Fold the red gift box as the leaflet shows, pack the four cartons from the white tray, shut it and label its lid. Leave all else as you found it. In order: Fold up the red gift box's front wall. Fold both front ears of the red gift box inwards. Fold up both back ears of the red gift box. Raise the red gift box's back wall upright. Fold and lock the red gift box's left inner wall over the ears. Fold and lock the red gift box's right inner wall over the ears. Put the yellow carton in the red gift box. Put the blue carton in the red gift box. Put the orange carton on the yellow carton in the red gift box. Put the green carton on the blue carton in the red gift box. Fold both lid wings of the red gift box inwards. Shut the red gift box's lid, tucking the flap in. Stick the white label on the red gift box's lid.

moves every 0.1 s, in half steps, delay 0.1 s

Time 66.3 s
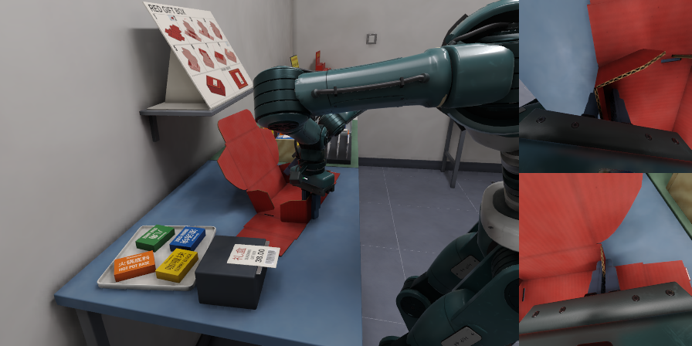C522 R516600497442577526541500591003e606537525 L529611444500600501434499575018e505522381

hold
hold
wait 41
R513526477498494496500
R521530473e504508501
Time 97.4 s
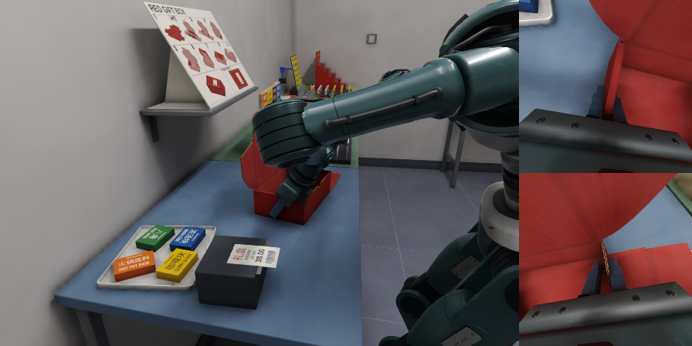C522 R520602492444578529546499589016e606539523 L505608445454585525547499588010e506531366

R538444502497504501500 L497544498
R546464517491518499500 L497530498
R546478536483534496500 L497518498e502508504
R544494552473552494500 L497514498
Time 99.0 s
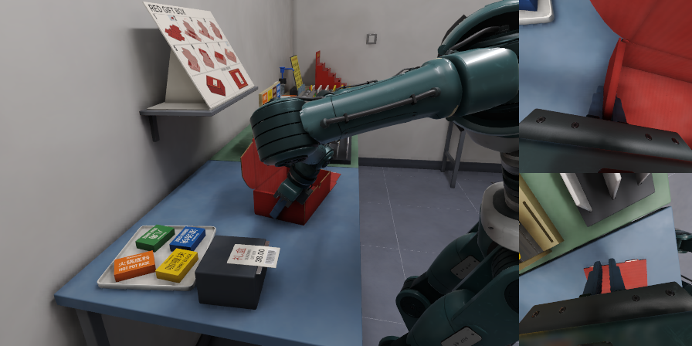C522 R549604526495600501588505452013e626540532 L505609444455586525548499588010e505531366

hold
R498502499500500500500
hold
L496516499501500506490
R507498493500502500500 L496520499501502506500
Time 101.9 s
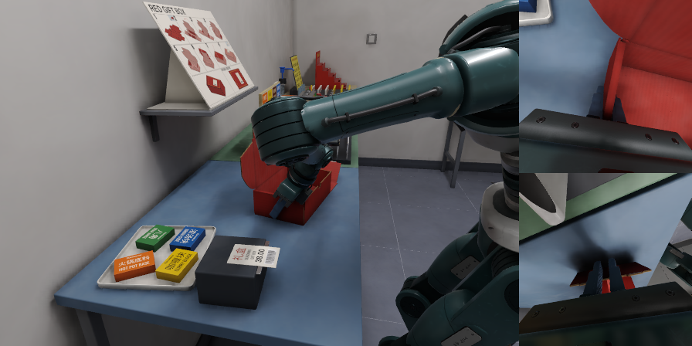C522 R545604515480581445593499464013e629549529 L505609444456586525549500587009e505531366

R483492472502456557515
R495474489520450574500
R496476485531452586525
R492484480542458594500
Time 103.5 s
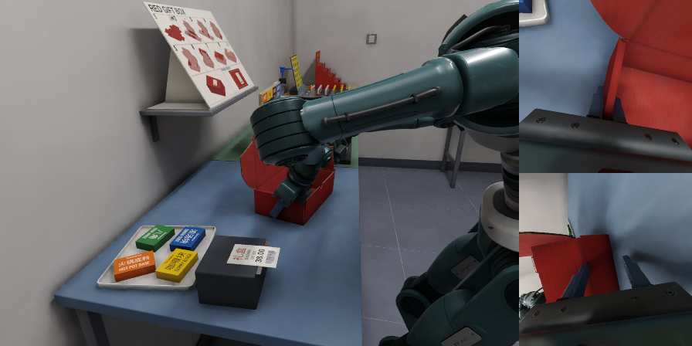C522 R536597497430550449526584547061e649563521 L505609445457586527551499586009e505530366

R477480463517500490494
R475490461525500485500
R477498463527500482500
R483504472518500488500e461492505
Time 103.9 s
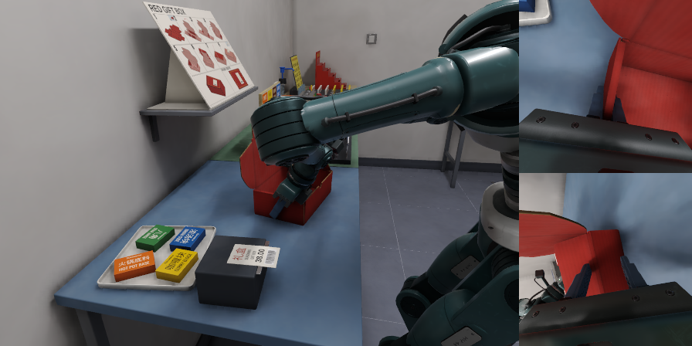C522 R532593491433560456532576556054e643560523 L505609444456586526549499587009e505530366

R492506490
hold
hold
R493510495516500494495
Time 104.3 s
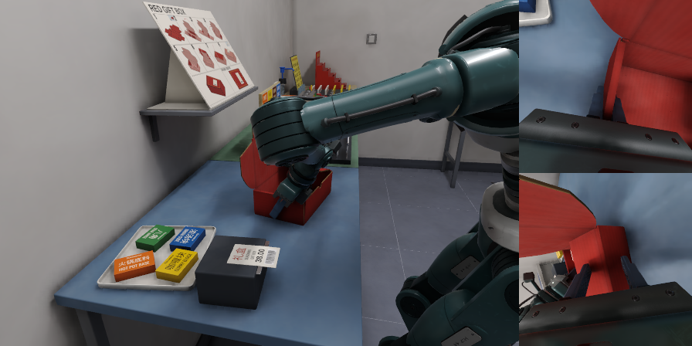C522 R530592487436567461536570562055e639559524 L505609444456586525549500587009e505531366

R490514493535500488488
R490520493557506483500
R494526498573510482494
R496530499576510481500
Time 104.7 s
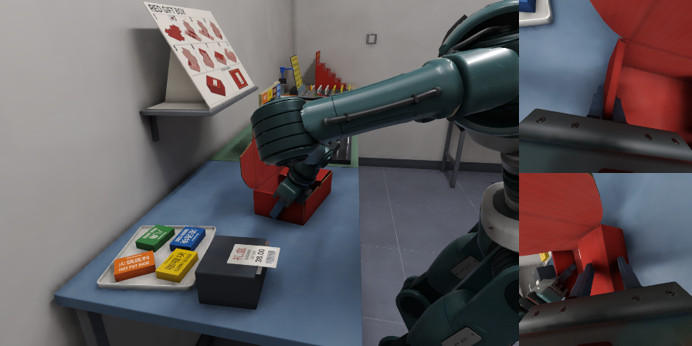C522 R529594485441578479540552576043e632559523 L505609444456586525549500587009e505531366

R496532499567506480497
R498534503552502480500
R499538504541500479500
R503538507531500483500
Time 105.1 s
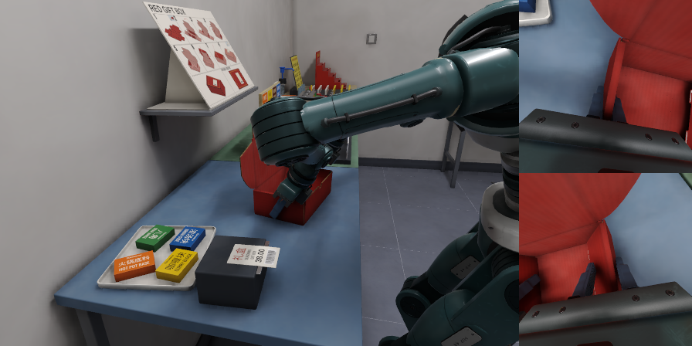C522 R528600485451584521548506588036e617560517 L505609444456586525549500587009e505531366

R503530509525500485488
R502522508514500490500
R501518506505500493490
R504518508505500493490
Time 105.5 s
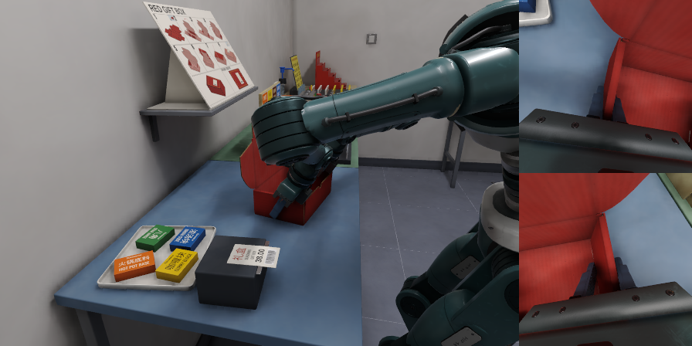C522 R529604487457583536548487587033e612561513 L505609444456586525549500587009e505530366

R503518509505500493490
R503516509503502492490
R504516508502502494490
R503516507495502497490e505498506
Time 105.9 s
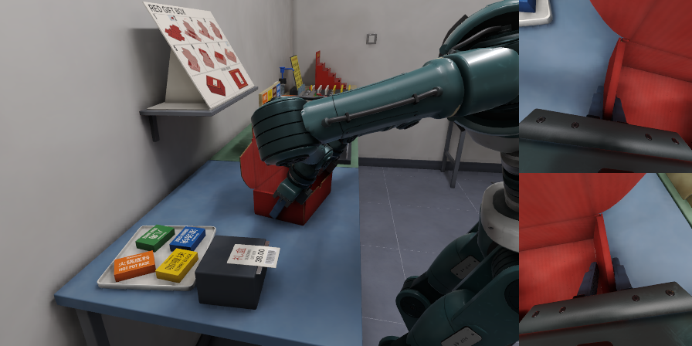C522 R529604487456583534547489587025e613561514 L505609444456586525549500587009e505531366

R501518503489502502490e513498509
R499526502488500504491e518504505
R500532500489500502492
R500532500494502498493
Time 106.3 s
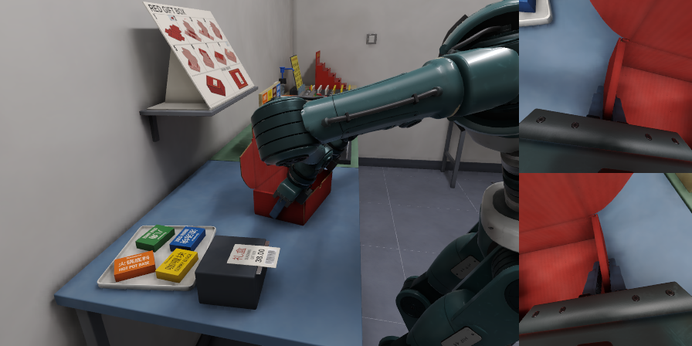C522 R530604488453584528548498588014e617560517 L505609444456586525549500587009e505530366

R499524497498500496495
R498520499501498496495
R498520499499498497495
R498520499498500496500
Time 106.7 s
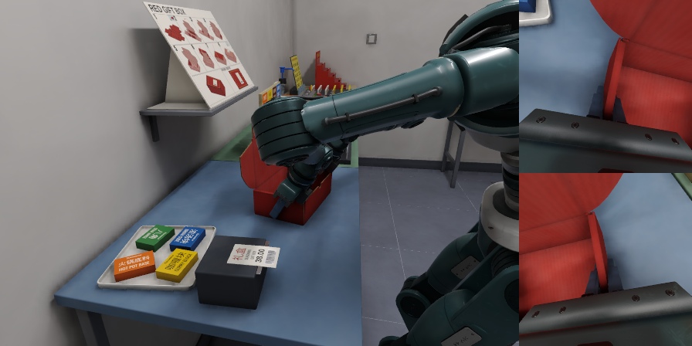C522 R530605488452584527548500588009e618561517 L505609444456586525549500587009e505530366

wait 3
R498528499498500496507 L497520501504500505521
R498536499 L497514501
R498544499 L497504501
R498540499498498499507 L497492501
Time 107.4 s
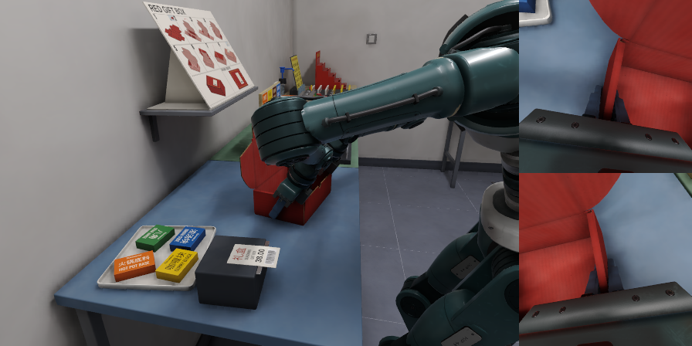C522 R530607488453584526548500587010e618561516 L505608445456586526549499587021e505531366

R498544499 L499468502
R497546501502500501500 L497440505e493466495
R497546501 L499412504e491448492
R497542501502500504514 L499396494500500500540e494442481
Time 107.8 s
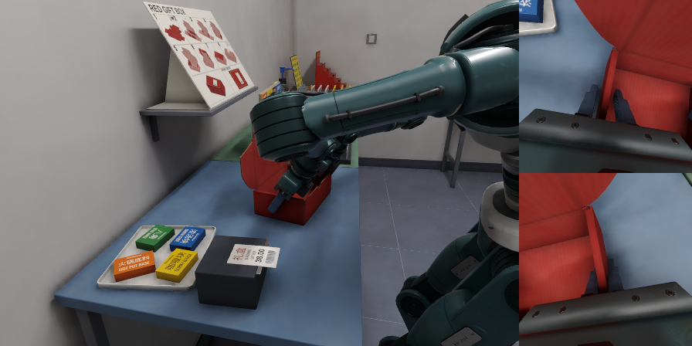C522 R530607488455586525548500588010e618561516 L505601445454585527549499587030e505527365

R497520501 L483410462498498499540
R496492502 L464438429498498496540
R494462501 L449474405496496492540
R494436501504502505508e489478512 L444500394493492488536
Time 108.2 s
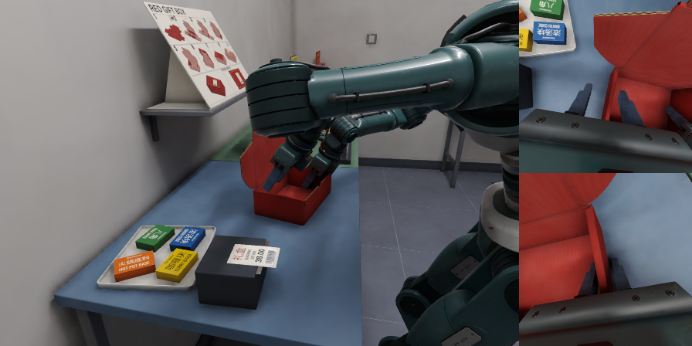C522 R530607488456586524548500588024e618561516 L502583437454585526549500587052e504517354

R500432500502500504500 L436514396493490485500
R503438502 L424518402493490485500
R506442502 L412514413493492485500e527490443
R505440503500498500500 L401512425493492485500e515486467
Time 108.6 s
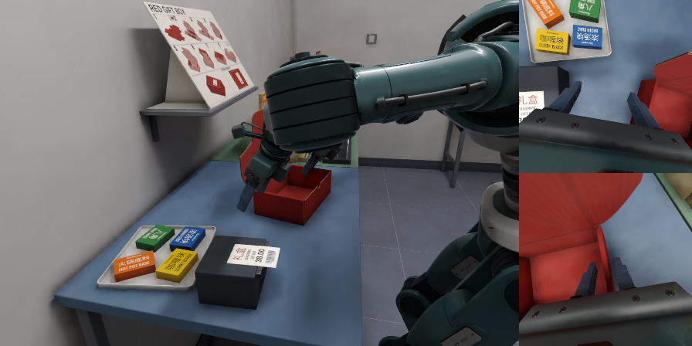C522 R530594488454585525548500588032e616557519 L488584416461590520543499590088e511515333

R506442509499484497500 L395514438493490485500
R506444516501468496500 L396524443493490485500
R507448522502452494500 L412548445493492485500
R507450524503442492500 L430564447493492488500
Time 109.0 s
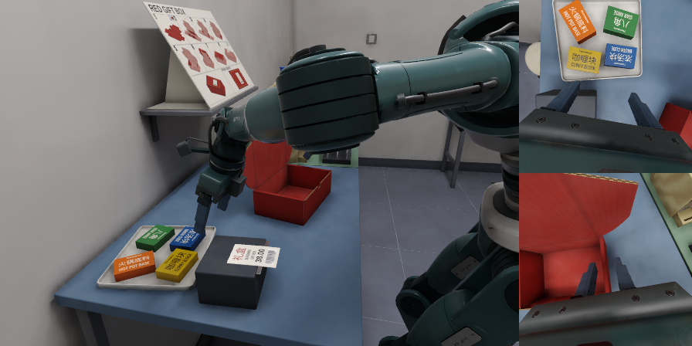C522 R532582489452585520537499593032e617551523 L467587402470595513537499593088e513514329

R508450527502440489500 L454562457494494491500
R507448529502438489500 L474544475496496495500
R507448529501438491500 L489522488
R507450529501438491500
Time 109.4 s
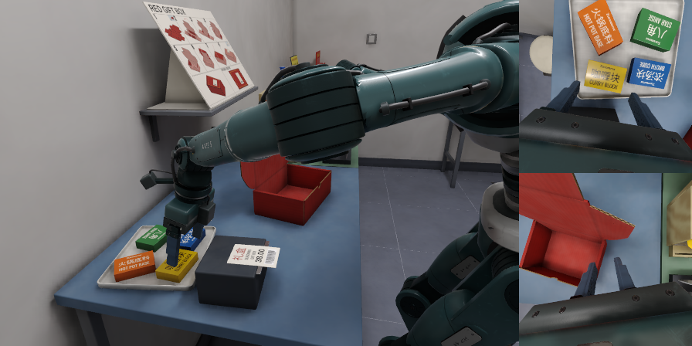C522 R533571495453588502495496600032e623542531 L456599393477597508533500594088e511517333

R502452528502438489500
R496454531504438491500
R478462529501438491500 L500502500
R465476527501438491500
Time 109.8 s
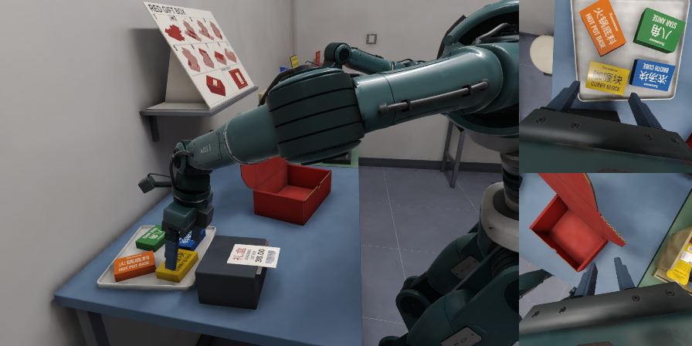C522 R534560501462591484452496588032e623534533 L455599393477597508533500595088e511518333

R454490522501438491500
R451500515503442492500
R460504509503456495500
R474504506502472497500
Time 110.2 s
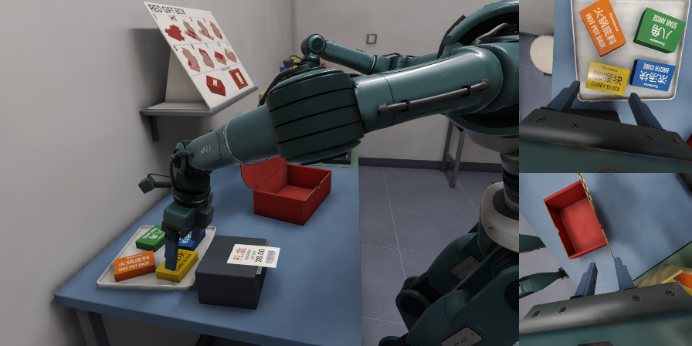C522 R525556506478593471419499559032e609529529 L455599393477597508533500595088e511518333

R488502507501486498500
hold
hold
hold
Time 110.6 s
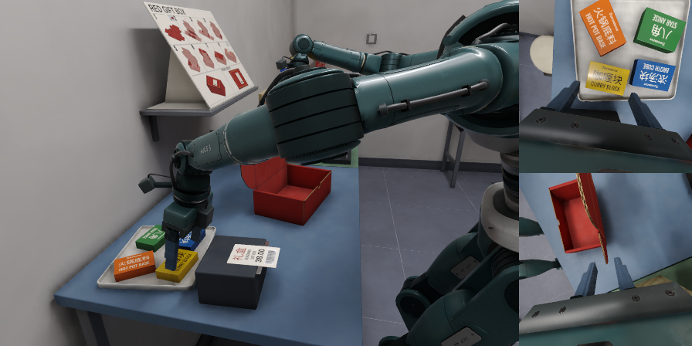C522 R522557507484594469412500548032e603527526 L455600393477597508533500595088e511518334

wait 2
R501498498 L501498498
L503496499
hold
L500500500
